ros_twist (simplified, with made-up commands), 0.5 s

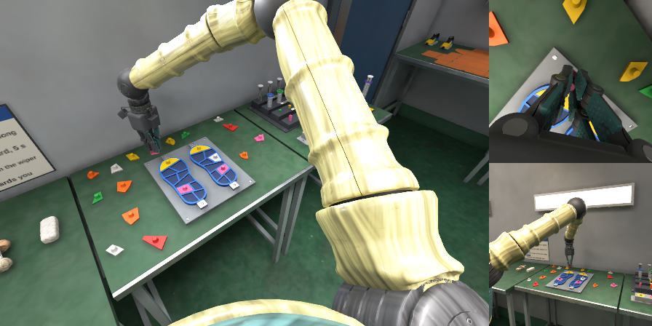R 857 -131 941, 0 1 -100, 53 -85 -1, 7. Base. Camera 119 -45 1481, 61 -39 -69, -54 -84 0

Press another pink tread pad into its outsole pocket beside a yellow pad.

twist: {linear: {x: -0.141, y: -0.009, z: -0.011}, angular: {x: -0.03, y: 0.01, z: -1.72}}
gripper: {position: 0.000}
cmd_vel: {linear: {x: 0.000, y: 0.000}, angular: {z: 0.000}}
